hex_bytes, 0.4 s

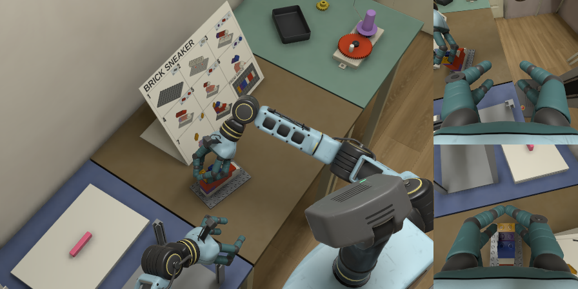R -64 1324 793, -54 70 -47, -66 0 75, 0, tips 19 -8 130, 19 6 131, -19 23 131, -19 -22 131. L 5 1237 570, 63 57 53, 65 -1 -76, 44, tips 19 30 131, 19 -30 131, -19 -31 131, -19 30 131. Base. Camera 1446, -2 83 56, 100 2 0

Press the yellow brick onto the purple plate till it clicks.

800800800800800800FFF8008008008008008008008008008008008008008008008008008009A7800800800800800800800800800800800800800800800
